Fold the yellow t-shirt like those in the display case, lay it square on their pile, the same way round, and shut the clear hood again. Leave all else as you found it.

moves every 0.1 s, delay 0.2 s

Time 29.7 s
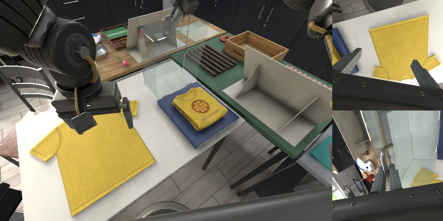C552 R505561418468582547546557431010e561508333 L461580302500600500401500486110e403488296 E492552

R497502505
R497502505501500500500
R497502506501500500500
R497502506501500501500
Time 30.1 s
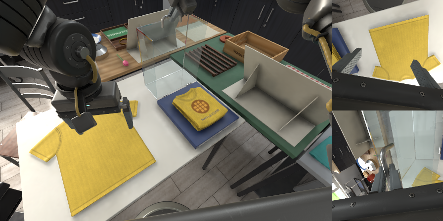C552 R503561420467581548545558432010e559509333 L461580302500600500401500486110e403488296 E492552

R497502505
R497502505
R497502505501499500500
R497502505502500501500
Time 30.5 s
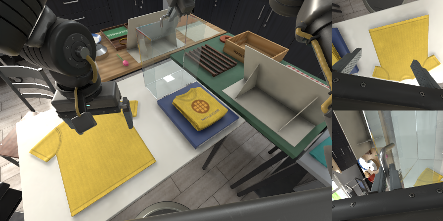C552 R502562422467581549544559433010e557511334 L461580302500600500401500486110e403488296 E492552

R497502505
R497502505
R497503505501499500500
R497503505
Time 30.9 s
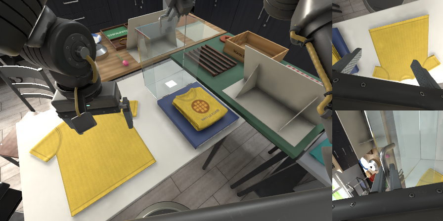C552 R500562425466580550544561433010e555512334 L461580302500600500401500486110e403488296 E492552

R497503505
R497503505501500501500
R497503505
R497503505
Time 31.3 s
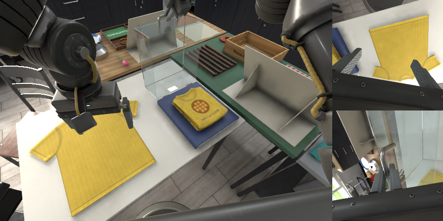C552 R499563427466579551544561434010e552514335 L461580302500600500401500486110e403488296 E492552

R497503505501499500500
R497503505
R497503505501500500500
R497503505501500501500
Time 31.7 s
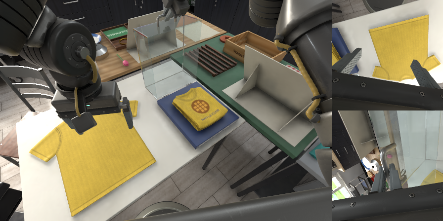C552 R498564429465578552543563435010e549516335 L461580302500600500401500486110e403488296 E492552

R497503505
R498504505
R497504505
R497504507501500500500
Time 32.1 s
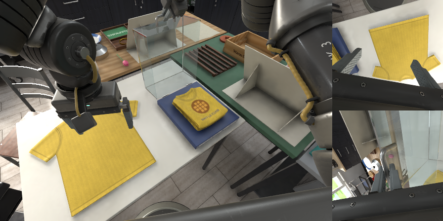C552 R497565430464577552542563435010e546518335 L461580302500600500401500486110e403488296 E492552

R496505507
R496505507e492506500
R497505507
R497505506
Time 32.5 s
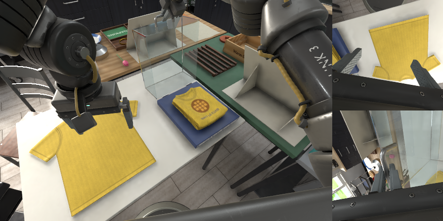C552 R495565433464577553542564436010e542520335 L461580302500600500401500486110e403488296 E492552

R497504506
R497505506
R497504506
hold
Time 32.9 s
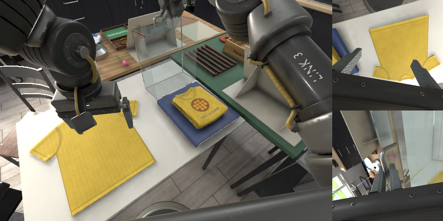C552 R494566434464577553542564436010e537523335 L461580302500600500401500486110e403488296 E492552

hold
hold
R500501501
R501501500
R502500498
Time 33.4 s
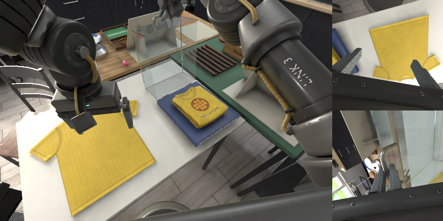C552 R494567435464577553542564436010e534526335 L461580302500600500401500486110e403488296 E492552

R503500497
R503500496
R503499496
R503500496
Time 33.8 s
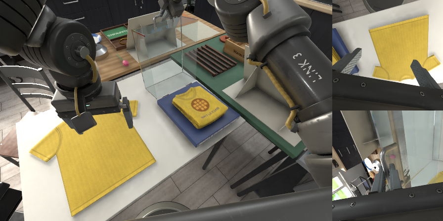C552 R494566434464577553542564436010e538523335 L461580302500600500401500486110e403488296 E492552

R503500497
R503500496
R503499496
R503499496499499499500
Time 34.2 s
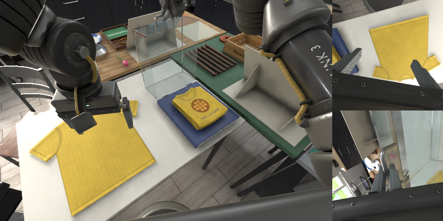C552 R496565432464577553542564436010e543519336 L461580302500600500401500486110e403488296 E492552

R503500497
R502500498
R503500497
hold
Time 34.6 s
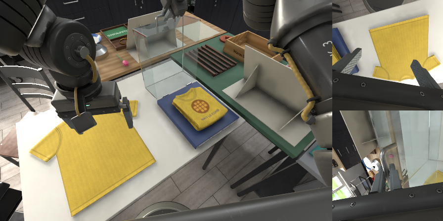C552 R497564430464577553543564436010e547517335 L461580302500600500401500486110e403488296 E492552

hold
hold
hold
R501500500500500500500
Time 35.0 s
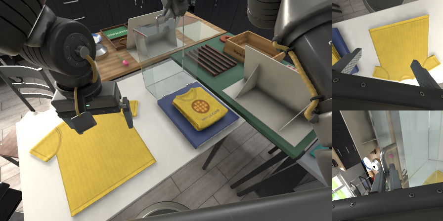C552 R497564430464577553543564436010e549516335 L461580302500600500401500486110e403488295 E492552

hold
hold
R501500500
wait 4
R501500500500500500512
hold
hold
hold
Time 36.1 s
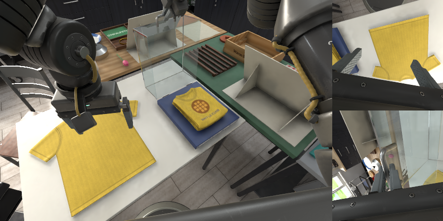C552 R497564430464577553542564436010e549517335 L461580302500600500401500486110e403488295 E492552

R499499500500500500511
R499499499
hold
hold
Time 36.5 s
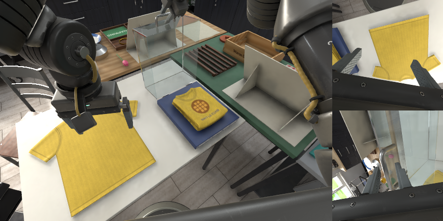C552 R497564430464577553542564436033e548517335 L461580302500600500401500486110e403488295 E492552

hold
R502497498 L500500500500498500500
R504493494499499499500 L500501499500496500495
R507486489 L500502498500493500500
R510479485 L500503497500489500495
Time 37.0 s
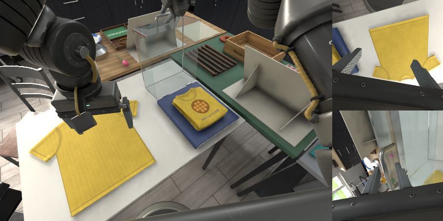C552 R497564429464577553542564436033e549516335 L461580302500600500401500485110e403488295 E492552

R512476480500499500500 L500504497500486500500
R512477476499498499500 L500505497500483500496
R509484471497495497500 L499505497500482500500
R505494468495491495500 L499505497500482500496
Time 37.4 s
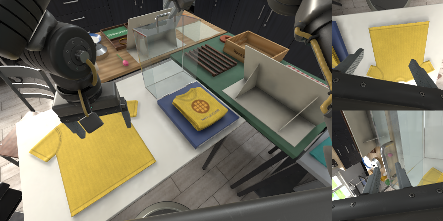C552 R501556424464578552544563436033e558509333 L461581301500600500404500471101e403489296 E492552

R503501466493488493500 L498506497500482500500
R503503465493488493503 L499506497500482500496e502500501
R503504464493488493500 L499505497500482500500e502499500
R504503464493488493500 L500505497500482500496e502500501
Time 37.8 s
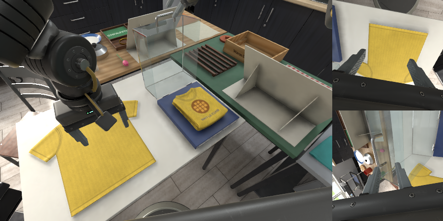C552 R504552411464583543554556438033e565502330 L461584300500600500415500447093e403490297 E492552

R504503464493488493500 L499505497500483500500
R503503465493488493500 L499505497500483500495
R502505466493488493500 L499505497500482500500
R501508466494487493500e500490493 L499506497500482500496
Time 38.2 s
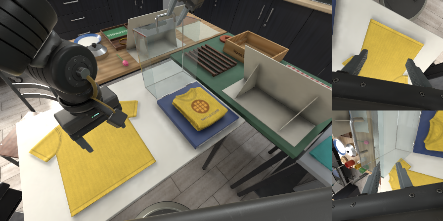C552 R505554396467590530570545444036e569497327 L460586299500600500432500427085e403490298 E492552

R498513468495487493500 L499506497500482500500
R495517470496487493500 L499505497500482500496
R493521471497487493500 L499505497500482500500
R492523471498487493500 L499505497500482500496
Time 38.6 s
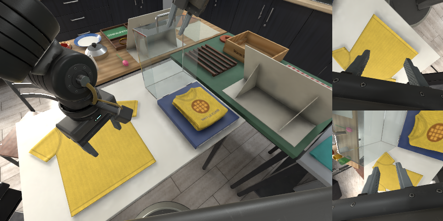C552 R506557382472595517583533455036e569493324 L460588298500600500454500411076e404491299 E492552

R493523472498487492500 L500505497500482500500e504499501
R493522472498487492503 L500505497500483500496e504498501
R493522472498487493500 L499505496500483500500e503500501
R493522472498487493500 L499506496500482500496
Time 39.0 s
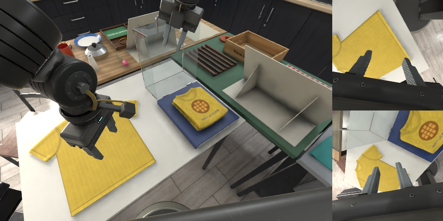C552 R503566370480598509593522470036e567494324 L460591297500600500479500402068e405492299 E492552

R493522472498487493500 L499506497500482500500e507492496
R493522472498487493500 L499505497500482500496e520472483
R494520474498488493500 L499504497500483500500e533458471
R495518476499490494500 L500503497500485500500e542456466
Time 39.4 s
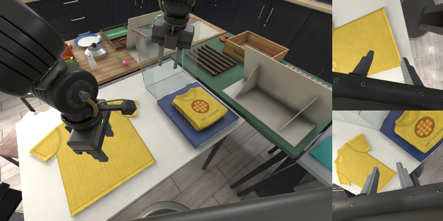C552 R500576358489599503599511488039e562495325 L460593295500600500505500400060e407491299 E492552

R496514480499492495500 L501502498500488500500e544464469
R497511486499494496500 L500502499500491500500e540474474
R498506493499496498500 L499501500501495499500e527485483
R499503497
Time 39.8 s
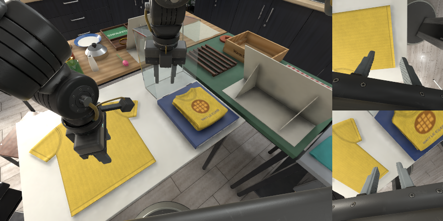C552 R497583348498600501600502503039e555496326 L459595294499600500526500404056e423474288 E492552

hold
L500500500
hold
B500500505
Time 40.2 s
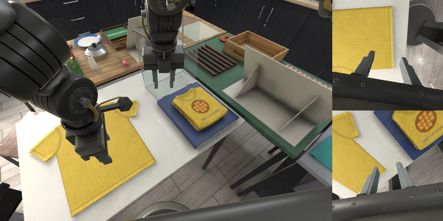C552 R497585346500600500600500507039e554496326 L459595294500600500531500405056e430470283 E492552

B500500518
Le504498497 B500500535
R497500500 L498500499500499500500e515494492 B500500550
L497500499e520493489 B500500560
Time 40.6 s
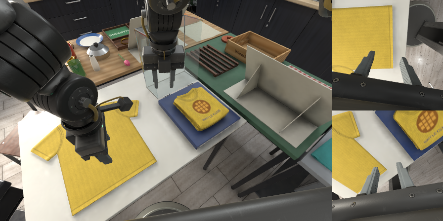C552 R497585346499600500600501507039e553496326 L459595294500600500531500405056e429470283 E492552

Le518494490 B500500566
Le514496492 B500500566
B500500560
B500500551
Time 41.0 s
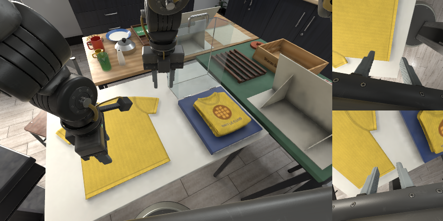C552 R497585346500600500600500507039e554496326 L459595294500600500531500405056e436468279 E492552

Le492503505 B500500535
L501500500e485505508 B500500519
R502500500 Le485505508
R503500500 Le480508512
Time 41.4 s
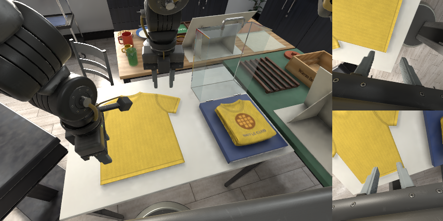C552 R497585346500600500600500507039e553496326 L459595294500600500531500405056e437467278 E492552

hold
hold
L499500500500501500500
hold
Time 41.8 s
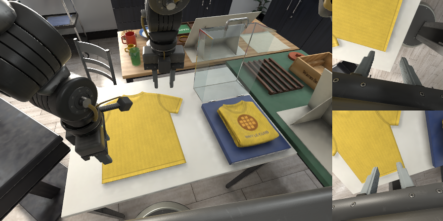C552 R497585346500600500600500507039e554496326 L459595294500600500531500405056e429470283 E492552

hold
hold
hold
L500500500
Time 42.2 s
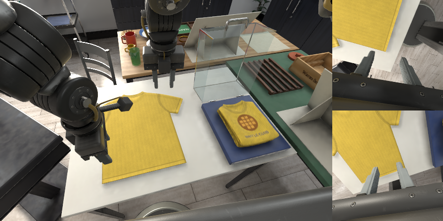C552 R497585346500600500600500507039e554496326 L459595294500600500531500405056e430470283 E492552

E502501
E514507
E529515
E535518
hold
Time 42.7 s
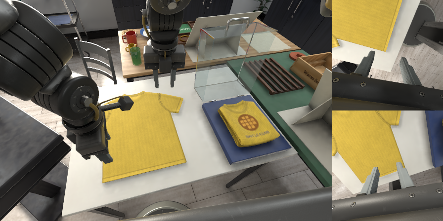C553 R499585346500600500600500505039e555496325 L460595295500600500529500404056e431470284 E493552

hold
hold
hold
hold
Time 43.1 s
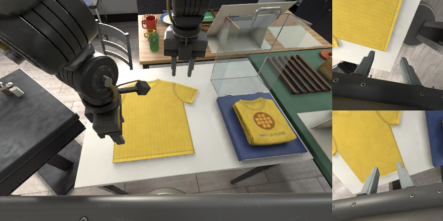C556 R512584347500600500600500494039e566495319 L468594300500600500518500402056e437469293 E500556

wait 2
R501503502 L503502500500498500500
R503506505500499500500 L506505501500495500497e502507509
R505510509 L511508502500492500500e502512516
R507514512500498500500 L514510503500489500500e505515520
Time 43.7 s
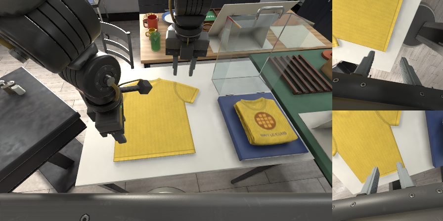C556 R513585347500600500600500493039e566495319 L469595300500600500519500402056e438469294 E500556

R508518514500498500500 L517513503500487500497e510518521
R509519516500498500500 L519514503500486500500e513520521
R510520516500498500500 L521515502500485500500e518518516
R510520516501497500500 L521514502500484500497e521515512
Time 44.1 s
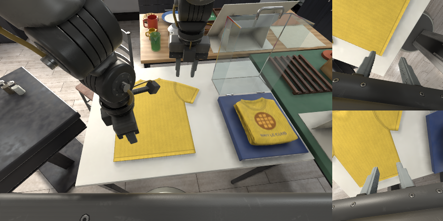C556 R516591352500600500600500496039e567499321 L475599301500600500535500406052e440475301 E500556

R509520516501497500500 L520515503500484500500e519517514
R509519516500498500500 L521515503500485500500e515520516
R509520517500498500500 L520515503500485500500e515521515
R509521517500498500500 L520515503500485500497e514521514
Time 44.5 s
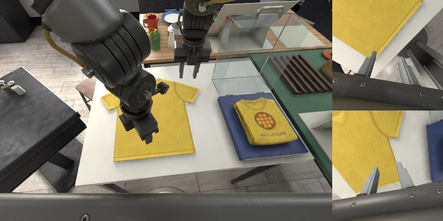C556 R519598358500600500600500499039e567505324 L482605303500600500553500415049e448483307 E500556

R509520516501497500500 L520514503501484500500e512523515
R510520516 L521515503501484500500e512525516
R510519516500498500500e500519507 L521515503500485499500e513523512
R509519517500498500500e501523508 L520515503500485500497e514522510
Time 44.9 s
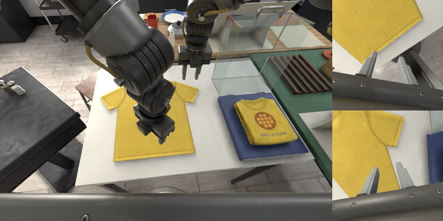C556 R524608366500600500600500503039e566511327 L492612304500600500573500432046e454492314 E500556

R509520516500497500500e500522507 L520515503500485500500e515522508
R510520516501497500500e499521507 L521515503500485500500e513524510
R509520516501498500500e498521506 L520515503501485500500e511527511
R509520516501498500500e497523506 L520514503501484500500e511529510
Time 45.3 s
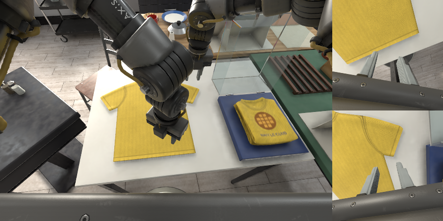C556 R528616373500600499600500507039e566520330 L501618305500600500586500449043e460501318 E500556

R508521515500498500500e497524505 L520514503500484500500
R508522513500498500500e496526505 L520515503500484500496
R507524510 L520517502500485500500e514525504
R506525507 L520520501500485499494e509534508
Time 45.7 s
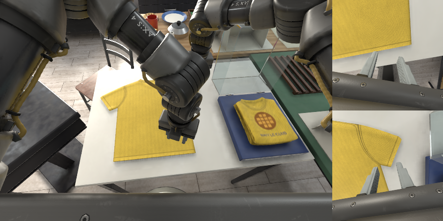C556 R531625380500600499600500510039e565529332 L509624307500600500596500470043e465513322 E500556

R505526506 L518525500500485499500e508543509
R504526505 L515529501501485500500e510543506
R503524505e496523501 L514529499501486500500e509542504
R503521504e497523501 L513526499501488500500e508538502
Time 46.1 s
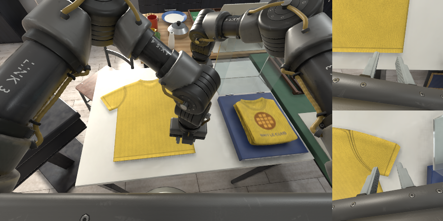C556 R534635383500600500599500510039e563539334 L516632307500600499599500489037e469526325 E500556

R503515503 L510519499500491500500e504531501
R502510501 L507513499500494500497e503522500
R501505501 L503507499500497500497e501511501
hold
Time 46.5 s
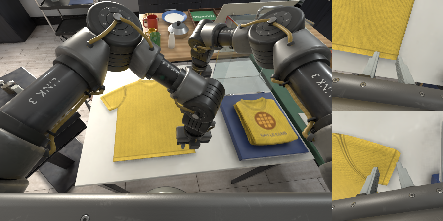C556 R535644384500600500599500510039e562547334 L522643307500600499600500508037e472542325 E500556

hold
hold
hold
hold
R499502500 L500502500
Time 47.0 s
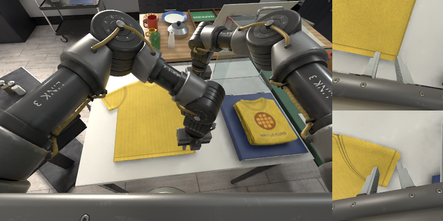C556 R535645384500600500599500510039e561549334 L522645307500600500600500510034e473545326 E500556

R499506500 L500506500
R500510499 L500509500
R500511500 L500510500
R500509500 L500509500
R500506500 L500505500
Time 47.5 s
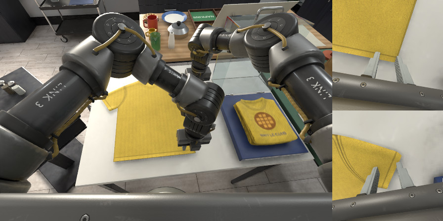C556 R535647384500600500599500510039e561550334 L522647307500600500600500510034e473547325 E500556

R500504500 L500503500
R500503499
R500503499 L500502500
R500503500 L500502500
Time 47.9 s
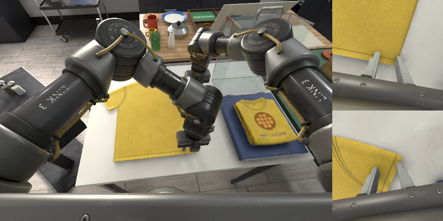C556 R535650385500600500599500510039e560553334 L522650307500600500600500510034e474549325 E500556

R500503500 L500503499
R500503500 L500503499
L500503500
L500502501
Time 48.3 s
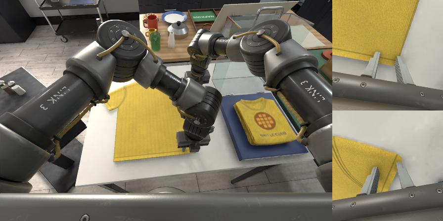C556 R535651385500600500599500510039e560554334 L522651307500600500600500510034e474550325 E500556

R500503500 L500502501
hold
hold
R500503500500500500493 L500502500500500499495
R499503500 L499502500
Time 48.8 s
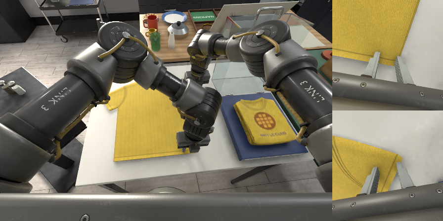C556 R535651385500600500599500510039e560554334 L522651307500600500600500510034e474550325 E500556

R498504500500500500490 L499502501500499500490
R497504500 L498502501500499500495
R498503499500500500490 L498502500500500500497
R497503499499500500490 L497502500
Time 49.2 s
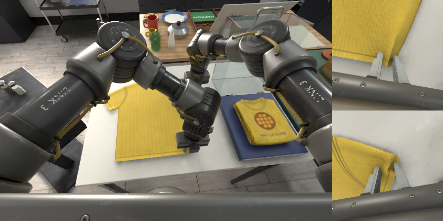C556 R535651385500600500599500510029e559554334 L522651307500600500599500510023e474550326 E500556

R497503500499500500497 L496502500500500500490
R496503499 L496503501
R496504499500500501494 L496503500500500500495
R496504499 L496502500
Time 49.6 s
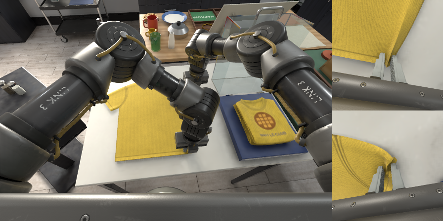C556 R534651385501600500599499510016e558554334 L521651307500600500599500510014e473550326 E500556

R496503500500500500497 L497502500500500500497
R495504499 L496503500
R495504499500500500495 L496503500
R496503499 L496502500
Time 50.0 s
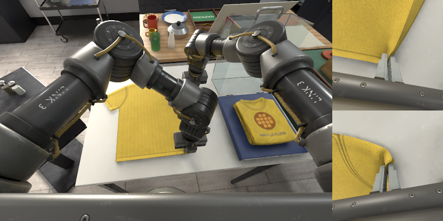C556 R532651385500600501599500510006e557554334 L520651307500600500599500511005e471550326 E500556

hold
L498503501
R499504500
hold
R499503500
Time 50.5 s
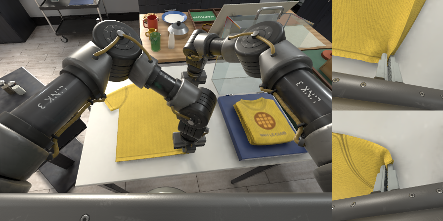C556 R531651384500600501599500510003e557554334 L519651307500600500599500511005e471550327 E500556

hold
hold
R499500499 L498501500500501499500
R499497499 L498500500e492508503
R498491500501500500500 L499498500501500497500e489509504
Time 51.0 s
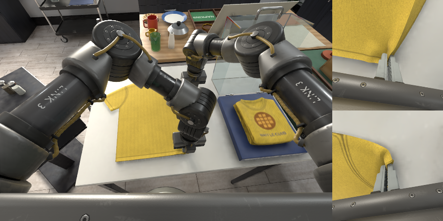C556 R531651384500600501599500510003e556554334 L519651307500600500599500510005e471550327 E500556

R497486500 L499495500501500496500e486506505
R495481500502500501500 L499494500501500495500
R493481498503500501500 L498494499500500494500
R491480499504500500500 L497493500501500493500
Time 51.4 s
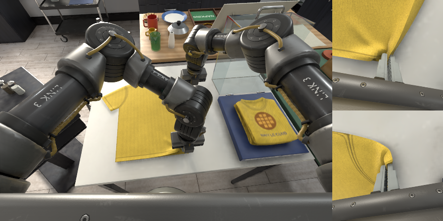C556 R530647384500600502599500510003e558550334 L518649306505600501599495510005e467552328 E500556

R489481499503500500500 L497493500501500493500
R486482499503500500500 L496493499500500493500
R484483498503500501500 L496494499500500493500
R482485497503499500500 L495495499501500493500
